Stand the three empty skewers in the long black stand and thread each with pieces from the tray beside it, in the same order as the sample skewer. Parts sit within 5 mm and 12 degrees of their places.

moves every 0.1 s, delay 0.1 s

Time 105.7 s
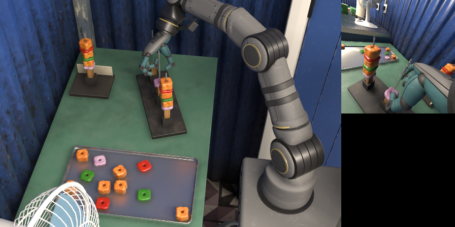C548 R488725497517591463410500457024t513514591i513565592m506537562e551681467

R493439493500501500500
R481454482500503500500
R469477470499505500500
R459501462499506500500
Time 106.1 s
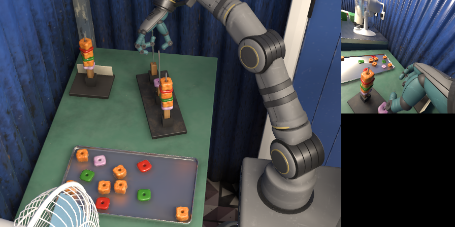C548 R485706494516592463409500458024t513514591i513565592m506537562e549682467

R456519460499507500500
R455531460500507500500
R456536460500507500500
R457539461501507500500
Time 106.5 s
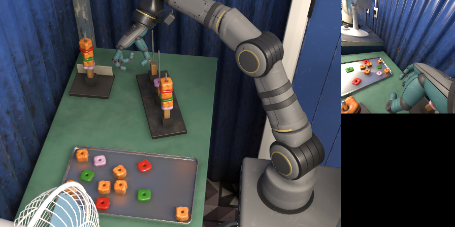C548 R469713479514591461406500466024t513514591i513565592m506537562e546678459

R457540461501508500500
R457541461501508500500
R457541461500508501500
R457541461500507501500
